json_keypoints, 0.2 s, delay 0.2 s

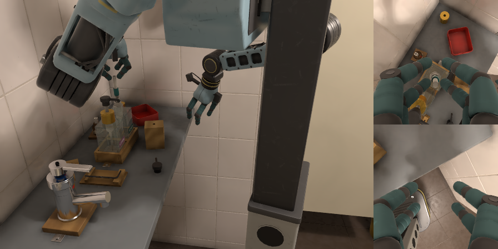R 214 -313 882, 32 -17 -93, -27 -96 9, 50, tips 19 -33 131, 19 33 131, -19 33 131, -19 -33 131. L 437 -151 1065, 34 -36 -87, -72 -69 1, 13, tips 19 16 130, 19 -13 130, -19 -15 130, -19 15 130. Base. Camera -150 623 1376, 36 -81 -47, -92 -39 -2
{"right": {"points": [175.8, -292.2, 994.3, 223.3, -279.2, 879.4, 204.5, -346.7, 885.4], "thumb": [18.6, -33.3, 130.8], "index": [18.6, 33.2, 131.4], "middle": [-18.6, 33.3, 131.0], "ring": [-18.6, -33.3, 131.4]}, "left": {"points": [396.3, -107.8, 1169.0, 425.1, -162.0, 1064.6, 448.6, -139.4, 1064.4], "thumb": [18.6, 15.9, 130.3], "index": [18.6, -12.9, 129.5], "middle": [-18.6, -15.3, 130.2], "ring": [-18.6, 14.8, 130.1]}, "base": [0.0, 0.0, 0.000]}

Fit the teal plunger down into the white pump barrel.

{"right": {"thumb": [18.6, -33.4, 130.8], "index": [18.6, 33.5, 131.5], "middle": [-18.6, 33.5, 131.5], "ring": [-18.6, -33.5, 131.5]}, "left": {"points": [385.8, -115.8, 1189.5, 406.4, -178.1, 1085.2, 446.5, -139.4, 1084.9], "thumb": [18.6, 26.1, 131.0], "index": [18.6, -25.9, 131.3], "middle": [-18.6, -26.5, 131.0], "ring": [-18.6, 26.5, 130.9]}, "base": [-0.1, 0.0, 0.000]}
